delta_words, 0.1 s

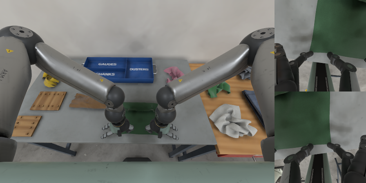R 103 636 186, -1 100 0, 99 1 -12, 38, tips 0 -29 145, 23 103 129, 0 27 147, -23 103 129. L -79 638 190, 2 100 -1, 100 -2 9, 38, tips 0 29 145, 23 -101 131, 0 -27 147, -23 -103 129. Base. Head 0 54. Camera 665, 0 81 58, 100 0 0

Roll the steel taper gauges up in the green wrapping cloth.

R right 1 down 5 away 3 tipaway 0t500500500i500499500m500500500r500501500 L down 5 away 1 open 1t500501500i500497497m500500500r500500500 B500500500 E499500
